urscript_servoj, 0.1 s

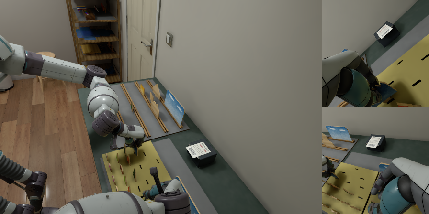R joints 133 49 -132 80 -33 55 172, 747 -278 229, -53 39 -76, 82 46 -34, 19, tips 21 38 153, 30 78 154, 6 78 154. L joints 84 27 -78 110 22 -109 85, 689 39 106, 2 20 -98, -94 -34 -9, 0, tips 21 -48 153, 29 -68 155, 5 -69 154. Torso joints 482. Base. Camera 685 -618 881, 13 77 -62, 99 -10 9
servoj([2.3220, 0.8617, -2.2957, 1.3963, -0.5704, 0.9639, 3.0040]) # right
rq_move(213) # right
set_thumb([0.021, 0.038, 0.153]) # right
set_index([0.030, 0.078, 0.154]) # right
set_middle([0.006, 0.078, 0.154]) # right
servoj([1.4580, 0.4778, -1.3561, 1.9220, 0.3905, -1.8994, 1.4841]) # left
rq_move(255) # left
set_thumb([0.021, -0.048, 0.153]) # left
set_index([0.029, -0.068, 0.155]) # left
set_middle([0.005, -0.069, 0.154]) # left
set_torso([0.482])
set_base([0.000, 0.000, 0.0000])

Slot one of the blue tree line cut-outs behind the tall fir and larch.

servoj([2.3192, 0.8614, -2.2957, 1.3954, -0.5699, 0.9634, 3.0028]) # right
rq_move(214) # right
set_thumb([0.022, 0.038, 0.154]) # right
set_middle([0.006, 0.078, 0.155]) # right
servoj([1.4609, 0.4791, -1.3759, 1.9264, 0.3800, -1.8911, 1.4939]) # left
set_thumb([0.024, -0.065, 0.147]) # left
set_index([0.029, -0.057, 0.151]) # left
set_middle([0.006, -0.064, 0.152]) # left
